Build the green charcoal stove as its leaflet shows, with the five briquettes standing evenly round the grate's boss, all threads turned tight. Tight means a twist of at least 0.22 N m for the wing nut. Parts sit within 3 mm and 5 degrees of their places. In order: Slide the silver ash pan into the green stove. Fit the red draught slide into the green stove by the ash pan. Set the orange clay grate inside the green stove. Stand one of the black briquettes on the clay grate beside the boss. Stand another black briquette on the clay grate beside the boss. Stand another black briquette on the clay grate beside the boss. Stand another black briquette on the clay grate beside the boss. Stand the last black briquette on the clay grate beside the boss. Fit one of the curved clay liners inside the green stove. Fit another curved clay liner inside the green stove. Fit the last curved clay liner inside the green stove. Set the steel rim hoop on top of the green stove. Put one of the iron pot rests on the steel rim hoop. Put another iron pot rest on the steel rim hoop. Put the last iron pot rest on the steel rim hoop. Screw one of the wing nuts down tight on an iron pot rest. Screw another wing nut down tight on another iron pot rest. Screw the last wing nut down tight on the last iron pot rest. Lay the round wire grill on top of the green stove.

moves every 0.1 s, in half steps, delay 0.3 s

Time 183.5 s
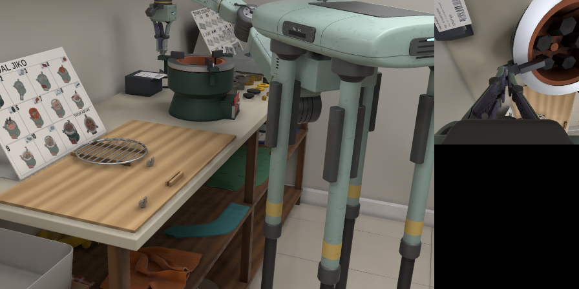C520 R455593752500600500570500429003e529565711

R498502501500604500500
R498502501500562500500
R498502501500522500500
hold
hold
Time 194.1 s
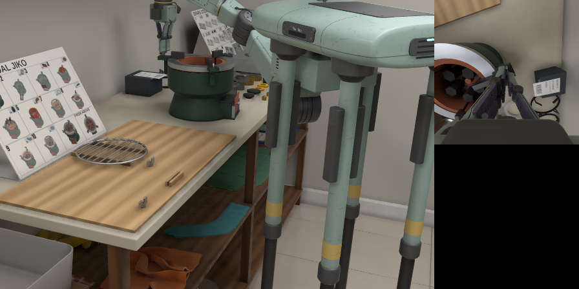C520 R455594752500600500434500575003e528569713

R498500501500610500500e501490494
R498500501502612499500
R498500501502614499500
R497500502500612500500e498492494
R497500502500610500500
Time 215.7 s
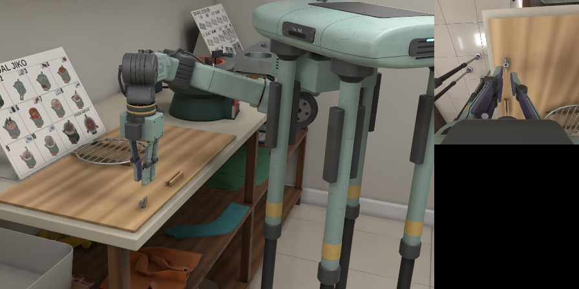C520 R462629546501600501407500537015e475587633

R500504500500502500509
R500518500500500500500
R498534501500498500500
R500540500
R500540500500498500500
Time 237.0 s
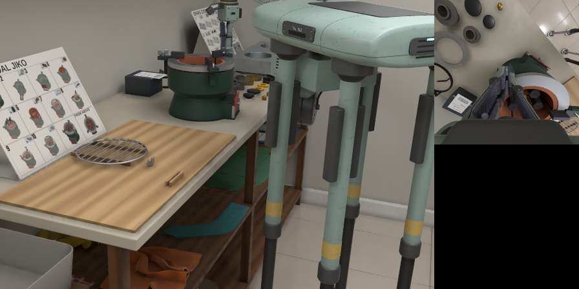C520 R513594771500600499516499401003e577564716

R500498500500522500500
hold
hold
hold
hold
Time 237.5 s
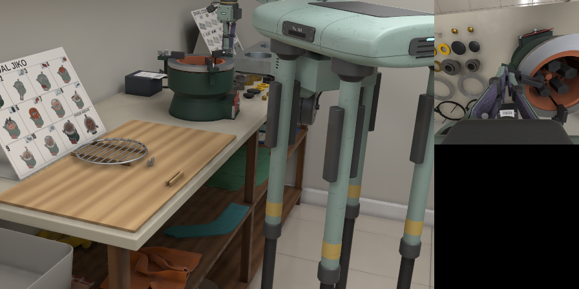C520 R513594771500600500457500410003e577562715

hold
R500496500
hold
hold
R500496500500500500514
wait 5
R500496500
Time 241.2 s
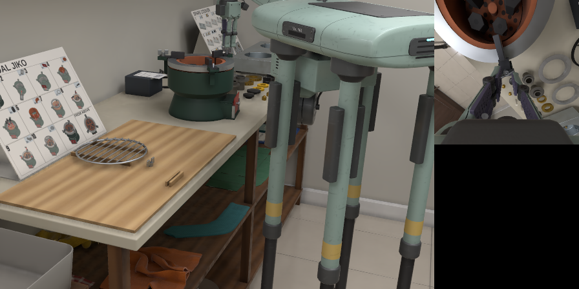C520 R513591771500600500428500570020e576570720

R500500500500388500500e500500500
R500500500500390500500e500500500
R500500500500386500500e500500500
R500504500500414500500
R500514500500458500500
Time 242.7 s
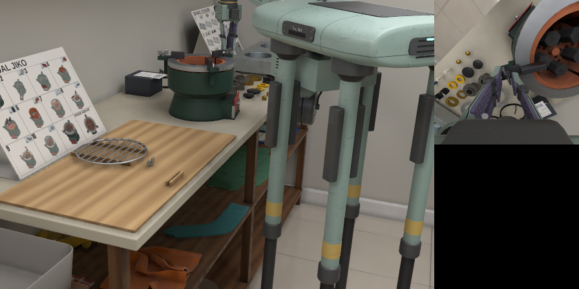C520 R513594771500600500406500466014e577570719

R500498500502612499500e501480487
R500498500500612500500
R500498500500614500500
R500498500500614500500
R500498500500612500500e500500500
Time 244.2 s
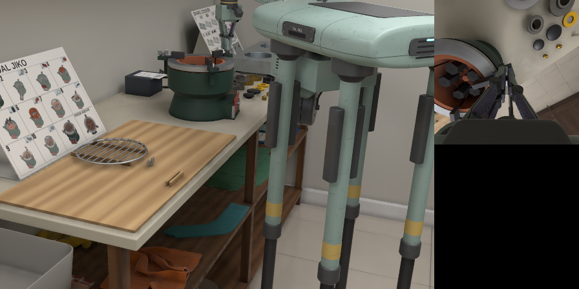C520 R513594771500600500596500529003e577564716

R500498500500612500500e498500501
R500498500500614500500
R500498500500614500500e499502503
R500498500500612500500
R500498500500612500500
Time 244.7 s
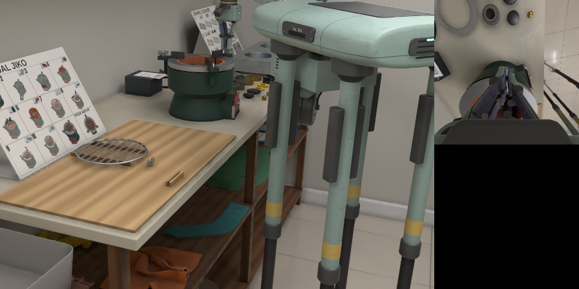C520 R513594771500600500572500430003e577564716

R500498500500614500500
R500498500500606500500
R500498500500566500500
R500498500500524500500
hold
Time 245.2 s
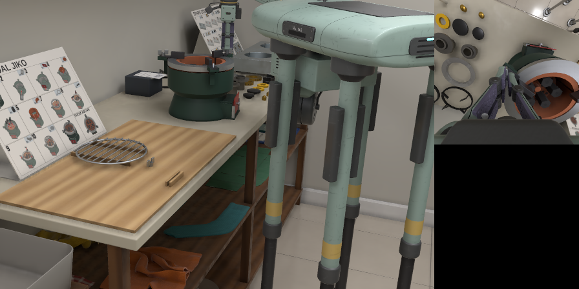C520 R513594771500600500475500403003e577562715

hold
R500498500500500500514
hold
hold
hold
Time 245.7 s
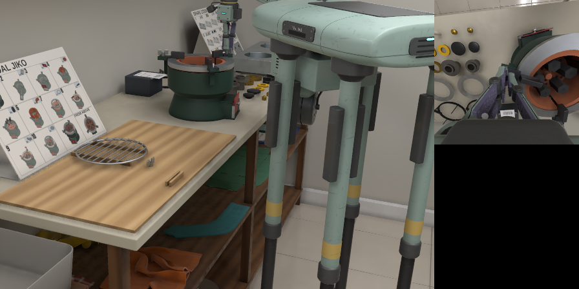C520 R513594771500600500456500410004e577562715

hold
hold
R500498500
R500490500
R500484500500492500500
R500486500500452500500
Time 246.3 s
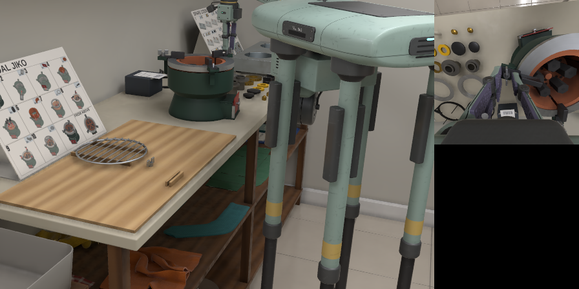C520 R513594771500600499456499410020e577562715

R500494500500410500500e497512507
R500500500500390500500
R500502500500390500500
R500502500500386500500e500518510
R500500500500388500500
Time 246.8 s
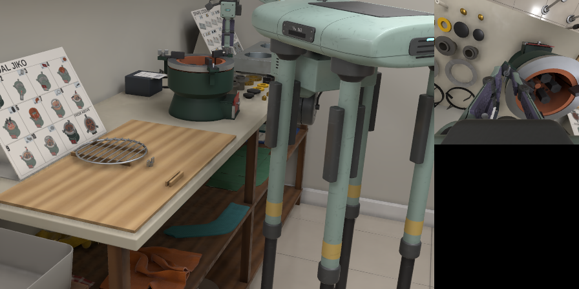C520 R513591771500600500510500401020e576564716

R500498500500388500500e498514508
R500500500500386500500
R500502500500390500500e498514508
R498502501500388500500
R500500500500386500500e498506504
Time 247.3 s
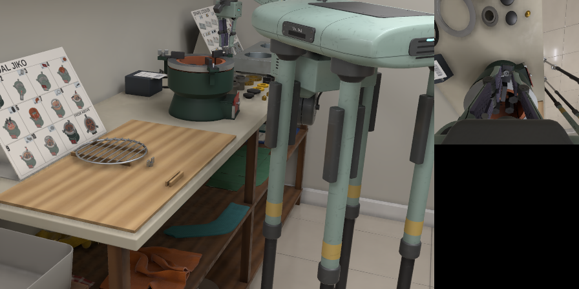C520 R513591771500600500596500471020e576569719

R500500500500386500500e500498500
R500500500500388500500e501496497
R500500500500388500500e500500500
R500500500500388500500e500502500
R500500500500388500500e500500500
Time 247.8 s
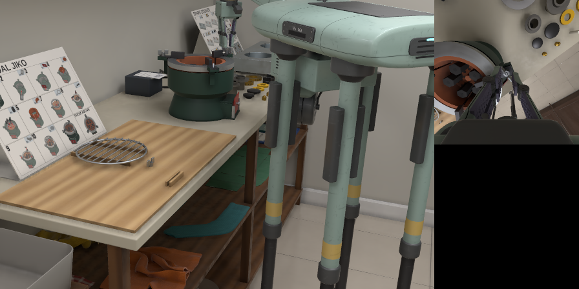C520 R513591771500600500578500562020e575570720

R500500500500388500500e500500500
R500498500500388500500e500500500
R500500500500388500500e500500500
R500500500500386500500e502500499
R500500500500388500500e502500499
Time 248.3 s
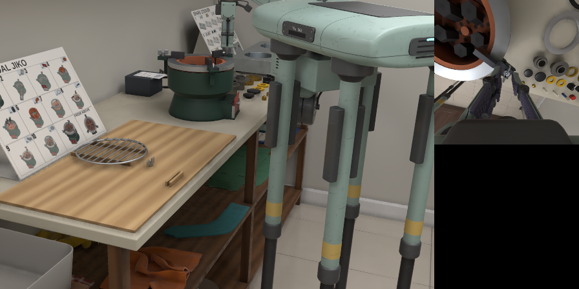C520 R513591771500600500484500599020e575571720

R500500500500388500500e500500500
R500500500500386500500e500500500
R500500500500388500500e500500500
R500500500500388500500e500500500
R500500500500386500500e500500500
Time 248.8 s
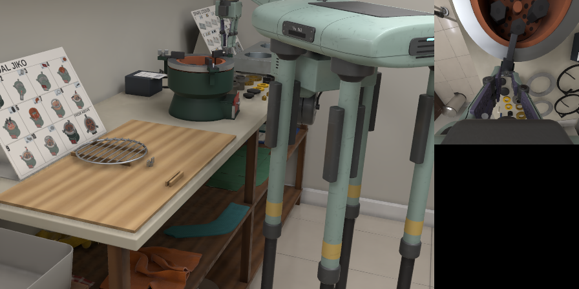C520 R513591771500600500406500533020e575570720

R500500500500386500500e500500500
R500502500500394500500e502500499
R500510500500438500500
R500518500498476501500
R500514500
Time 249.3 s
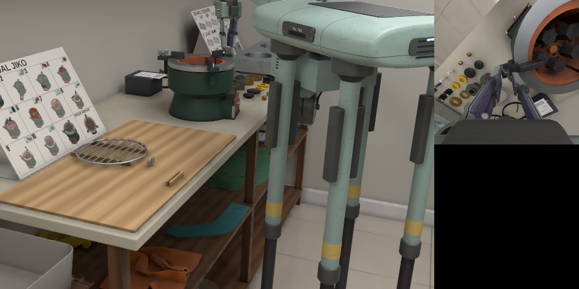C520 R513591771500600500424500435020e575571720

hold
hold
R500500500502550499480e504490495
R500500500502598499500
R500498500500614500500e502482489
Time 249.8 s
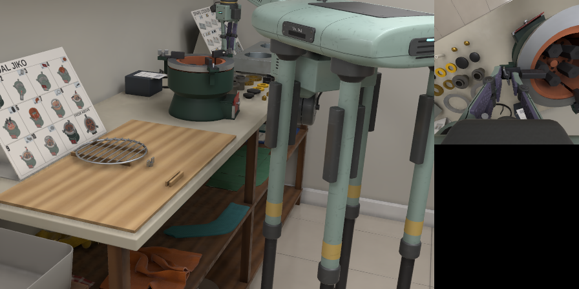C520 R513594771500600500428500431020e576572720

R497500499500612500500
R497498499500616500500e501480487
R500498500501614502500
R500498500500616500500e501478487
R500498500500614500500
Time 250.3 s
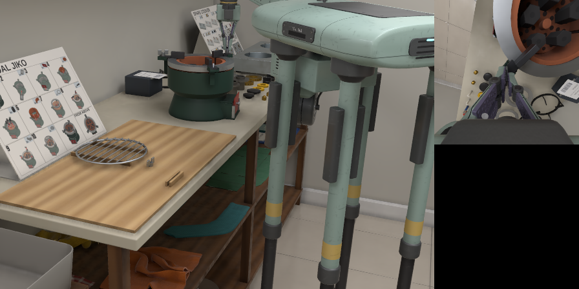C520 R513594771500600500402500520004e577568718

R500498500500614500500e501496497
R500498500500614500500
R500498500500616500500
R500498500500614500500e498500501
R500498500500616500500
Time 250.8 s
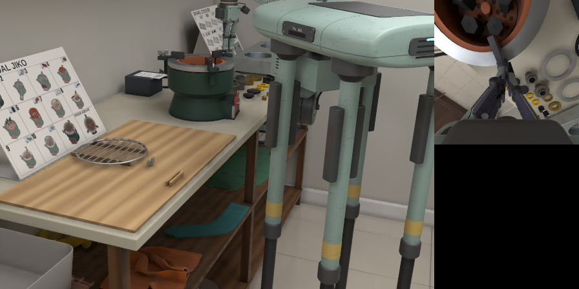C520 R513594771500600500483500599003e578565716

R500498500500614500500e497502502
R500498500500614500500
R500498500500614500500
R500498500500614500500e498498501
R500498500500616500500
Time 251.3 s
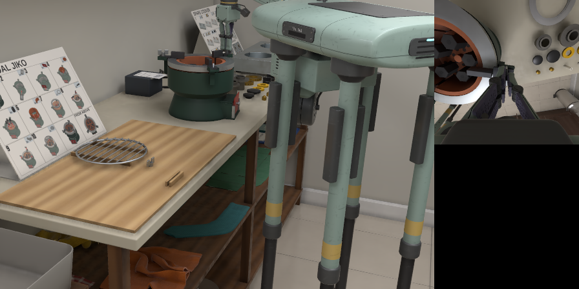C520 R513594771500600500573500568003e578565716

R500498500500616500500e498504504
R500498500500616500500
R500498500500616500500e498500501
R500498500500614500500
R500498500500616500500e497498499
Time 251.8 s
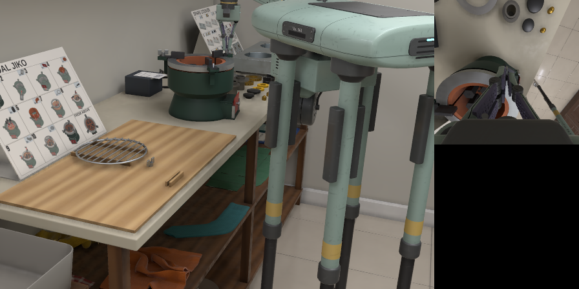C520 R513594771500600500594500467003e578565716

R500498500500608500500e499506503
R500498500500568500500
R500498500500524500500
hold
hold
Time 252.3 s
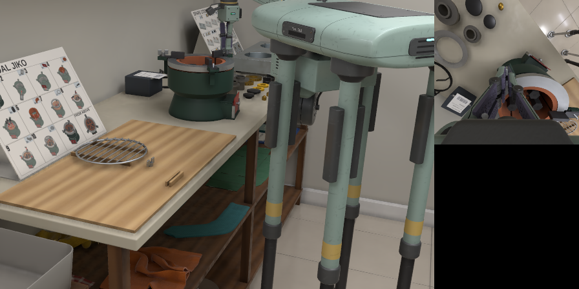C520 R513594771500600500530500405003e577565716

R500498500500502500510
R500498500500502500509
hold
hold
R500500500
R500490500
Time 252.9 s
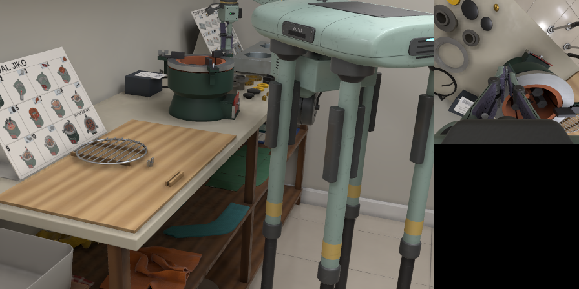C520 R513594771500600500528500404014e577565716

R500480500
R500476500
R500480500
hold
hold
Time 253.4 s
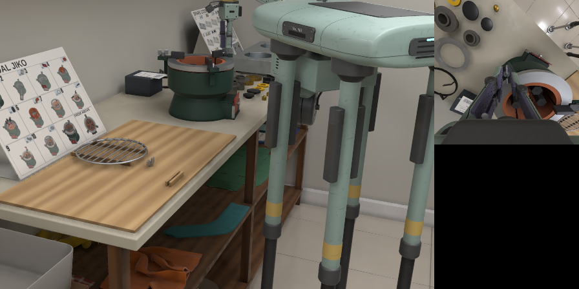C520 R513591771500600500528500404015e576564716

R500500500
hold
hold
B491500500
B475501500
B461502500
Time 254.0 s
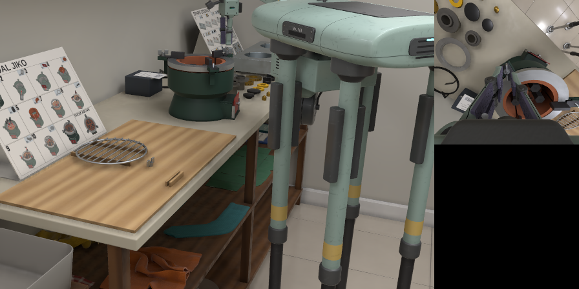C520 R513589771500600500528500404015e575563716

B455502500
B458502501
B470502501
B487501500
hold
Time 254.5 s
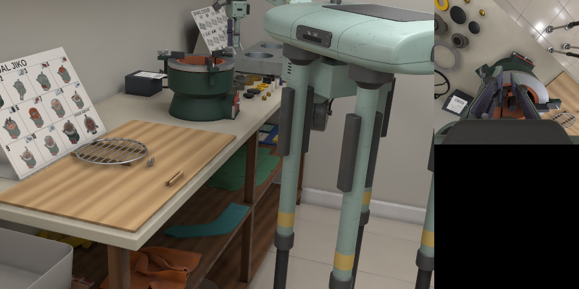C520 R521589753500600500528500404015e583563699

hold
hold
hold
hold
hold
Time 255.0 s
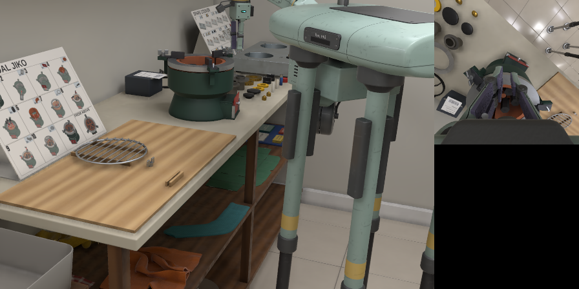C520 R522589751500600500528500404015e584563696

hold
hold
R494500485500488500509
R485500467500472500500
R474498445500456500500
R466498426500442500500
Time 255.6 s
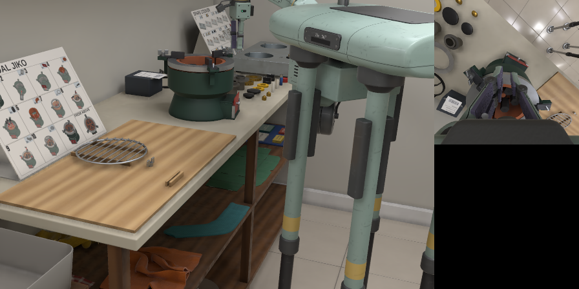C520 R522589750500600500529500404015e585563696

R462498412500430500500e512498497
R459498405497422499500e504500499
R457496401497420499500e496506505
R455498400498418501500e488510508
R457498401498420501500e480510509
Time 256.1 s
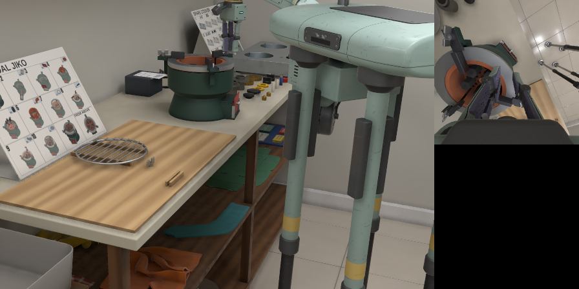C520 R513589729500600501578500437024e588563695

R455498400497420499500e470512513
R455504400497420499500e462514516
R456514404497422499500e458520517
R455528402497420499500e452526518
R458538403498422501500
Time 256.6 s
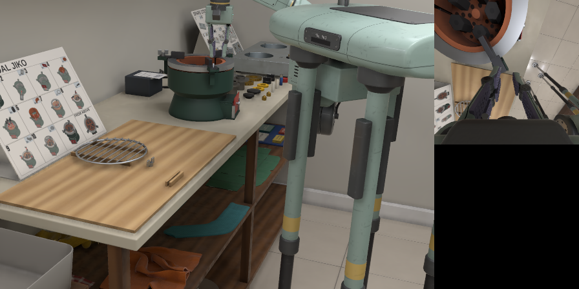C520 R502588704500600501600500501024e582566698

R455544400498420501500
R455544402497422499500
R454546401499420498500e422530510
R458546403500422500500e426520502
R459544402498422501500e436502491
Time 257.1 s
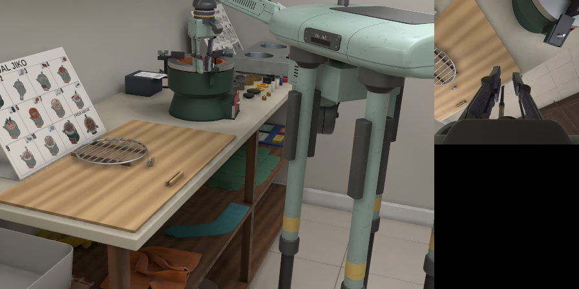C520 R490597677500600500572500570024e566574703

R457544401498420501500e428504487
R456544404498422501500e415522486
R456546404497422499500e407532481
R457546401497422499500e404532474
R457544401498422501500
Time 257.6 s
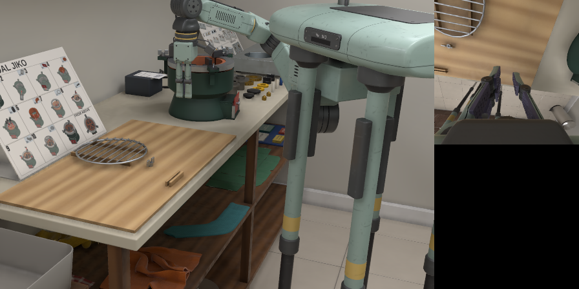C520 R478610650500600501504499600024e544578700

R458544403498422501500e417510457
R458544407498424501500e428498452
R460538413499430503500e430510451
R469532429499442503500e440522459
R478524450498458501500e458520471
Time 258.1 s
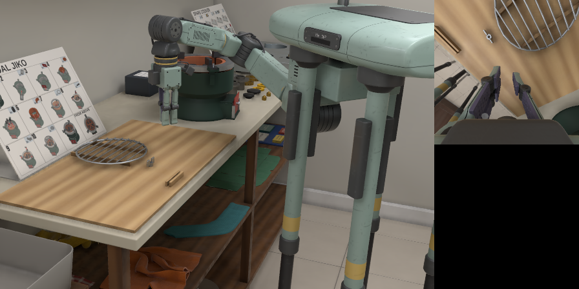C520 R466622623501600500434501575024e519583689

R486514469498474501500
R493506486498488501500
hold
hold
hold
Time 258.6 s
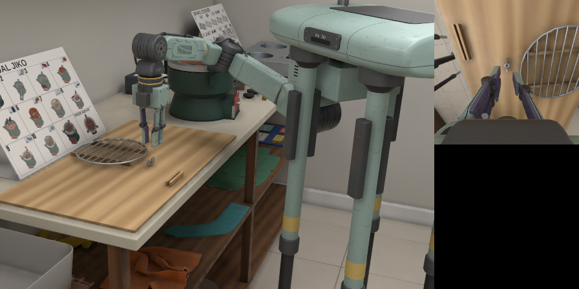C520 R460629608500600500409500541024e509587681

R500500500
hold
hold
R500502500
hold
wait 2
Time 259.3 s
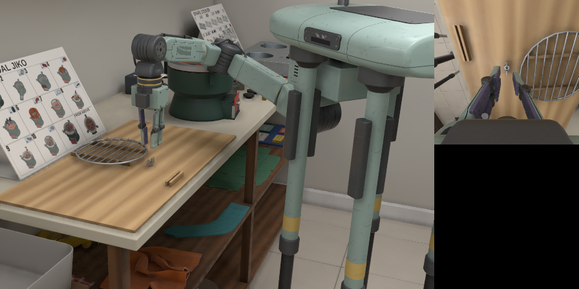C520 R460629608500600500409500541024e509587681

R500518500
R500536500
R500542500
R500540500
R500536500e501512504
R500528500
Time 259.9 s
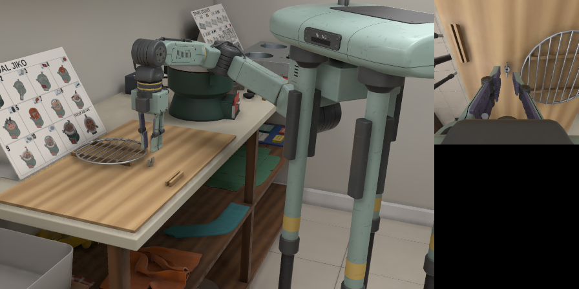C520 R460635608500600500409500541024e508590682

R500516500
hold
hold
hold
R500500500500500500476
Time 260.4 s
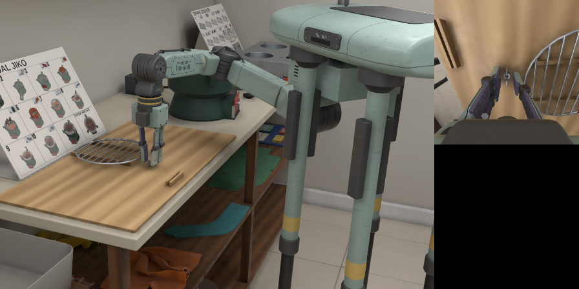C520 R460642608500600500409500541024e508593683

hold
hold
hold
hold
hold
hold
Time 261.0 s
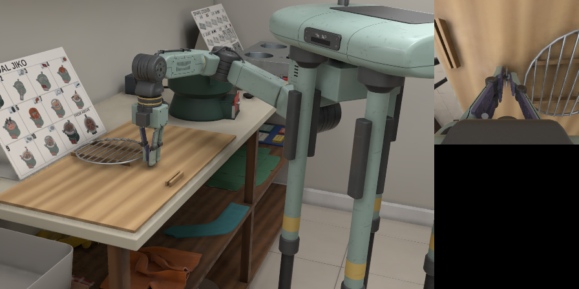C520 R460642608500600500409500541005e508593683

hold
hold
hold
R501486502
R501464504
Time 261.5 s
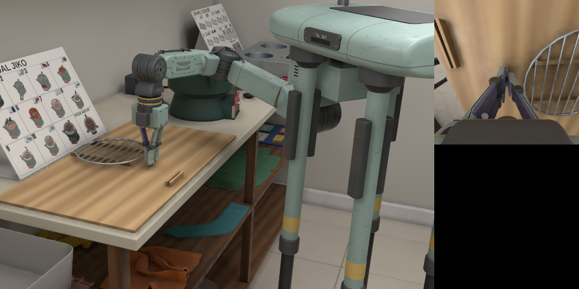C520 R460642608500600500409500541003e508593683

R508446526500498500500
R524440559500496500500
R536442587500494500500e570472549
R540448597502494499500e590452550
R540450597502494499500e589464545
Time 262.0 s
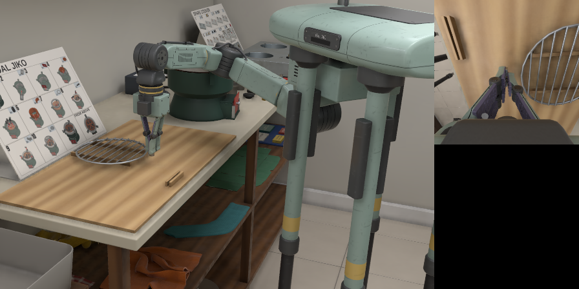C520 R462632614500600500408500540003e513590687

R539450599501494497500e583488543
R540450604501494497500e591476534
R541450603502494499500e596468526
R542448600502494499500e586482523
R539450599500494500500e582484517
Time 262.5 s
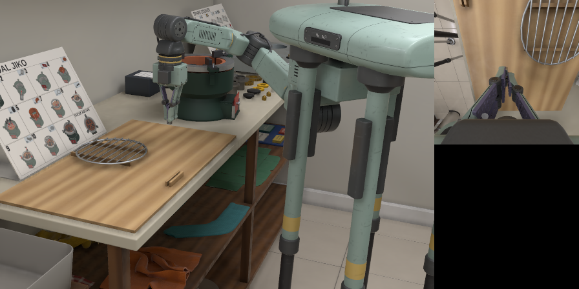C520 R473618641500600499406500535003e538582699

R537452600500494500500e581474508
R541448603502494499500e574482505
R540450601502494499500e568476497
R538452602502494499500e565472492
R539450599502494499500e550484495
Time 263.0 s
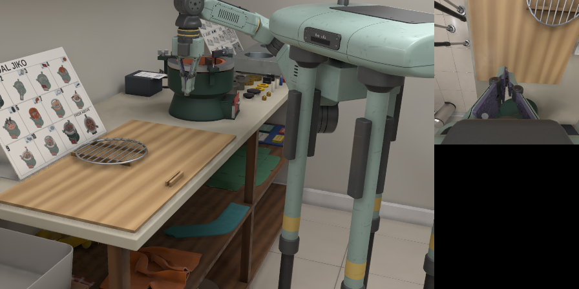C520 R485602672500600499404500528003e561577703

R540450601502494499500e540490494
R541460603502494499500e541482489
R539474599502494499500e541478486
R533488584e532486490
R523500562503498501500e522496497
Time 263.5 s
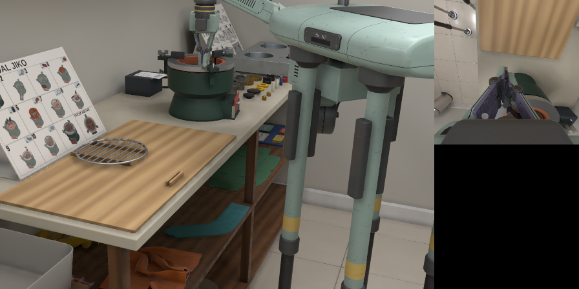C520 R495590697500600499403500523003e575571701

R513506537503498501500e512500499
R506504515500498500500
hold
hold
hold
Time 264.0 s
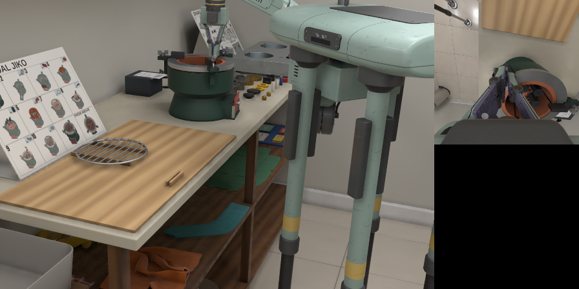C520 R501589711500600500402500521003e580570700

R497508499
R497516499
R500516500
R500512500
R500512500
R500512500
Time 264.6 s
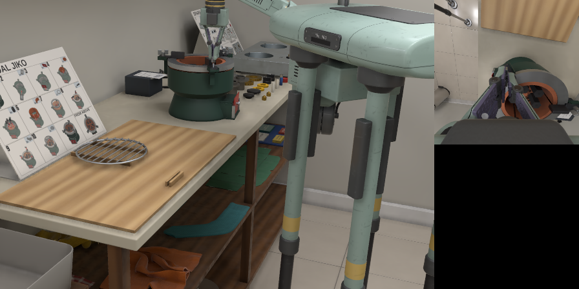C520 R500592711500600500402500520003e580571701

hold
hold
R500502500500550500500e509480489
R500502500500598500500
R500502500500614500500e515458475
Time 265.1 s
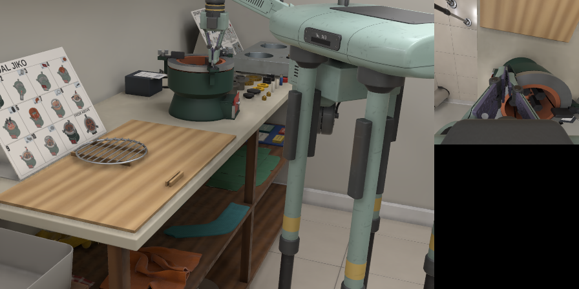C520 R501594711500600500402500521003e581572701

R500502500500618500500e509470482
R500502500500618500500
R500502500500616500500e501496497
R500502500500616500500e498504504
R500502500499616498500e500500500
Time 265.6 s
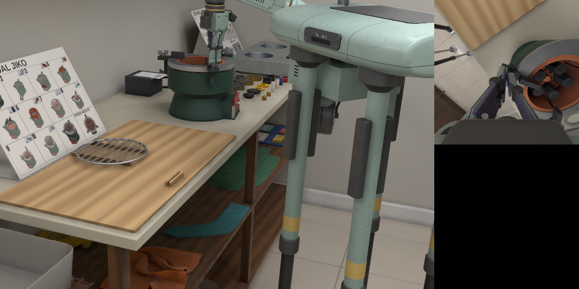C520 R500594711500600500457500590003e584564696

R500502500500618500500e500500500
R502502499500618500500e500500500
R502502499499620498500e500500500
R502502499500618500500e498506504
R501502497500616500500
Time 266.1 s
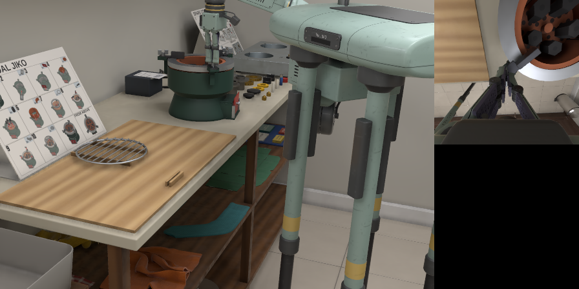C520 R500594711500600500561500579003e584564696

R499502498500618500500e499498498
R499502498500616500500e497508507
R499502498500614500500e500498500
R499502498500616500500e502498499
R499502498500618500500
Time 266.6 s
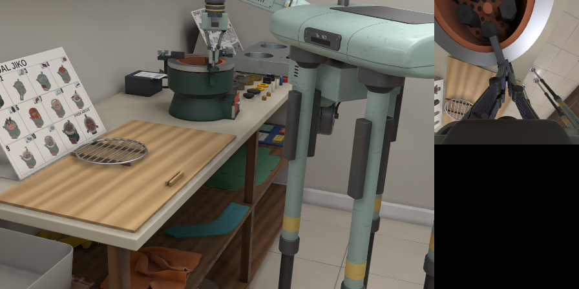C520 R501594711500600500598500479003e584565697

R499502498500616500500e505482487
R499502498500610500500e503488491
R499500498500568500500
hold
hold
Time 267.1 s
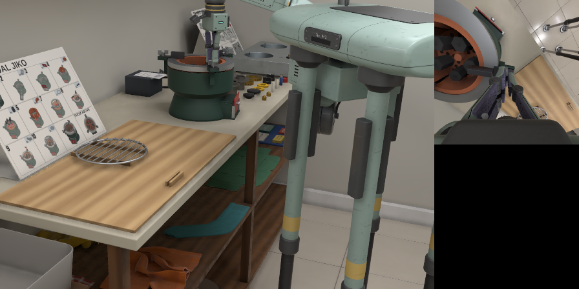C520 R501594711500600500517500402003e584561694

hold
R497500499500500500510
R497500499500500500509
R500502500
hold
